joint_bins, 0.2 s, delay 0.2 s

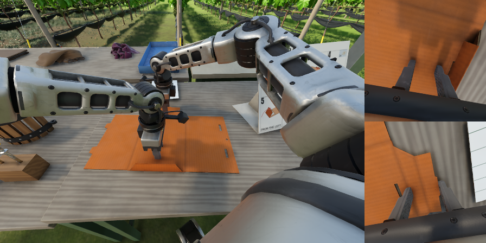R joints 102 33 -122 71 -74 69 -23, 555 -249 17, 4 -3 -100, 82 -57 5, 50. L joints 105 -13 -117 79 -67 64 -41, 373 -122 15, 0 0 -100, -82 57 0, 38. Torso joints 302. Base. Head -33 44. Camera 107 -44 400, 61 -39 -69, -54 -84 0

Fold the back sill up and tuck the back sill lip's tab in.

130 128 128 129 132 132 128 111 128 128 127 128 127 128 129 95 128 128 128 128 128 128
